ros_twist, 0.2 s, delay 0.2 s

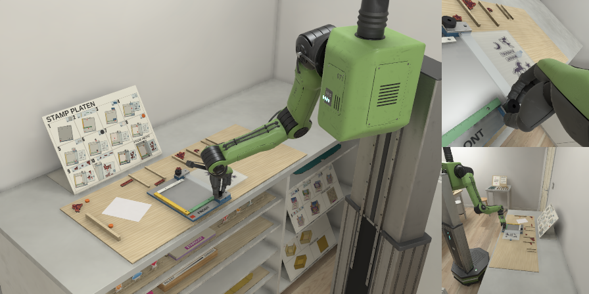R 244 -431 55, 0 1 -100, -64 -77 -1, 26, tips 17 27 124, 24 67 126, 6 68 125, -10 42 57. Base. Camera 803 946 1067, -33 -81 -49, -93 37 2

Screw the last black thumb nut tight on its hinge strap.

twist: {linear: {x: 0.000, y: -0.001, z: -0.002}, angular: {x: 0.16, y: -0.31, z: 1.93}}
gripper: {position: 0.028}
thumb: {thumb_x: -0.007, thumb_y: -0.008, thumb_z: 0.000}
index: {index_x: 0.000, index_y: 0.000, index_z: 0.000}
middle: {middle_x: 0.000, middle_y: 0.000, middle_z: 0.000}
ring: {ring_x: 0.000, ring_y: -0.003, ring_z: 0.019}
cmd_vel: {linear: {x: 0.000, y: 0.000}, angular: {z: 0.00}}
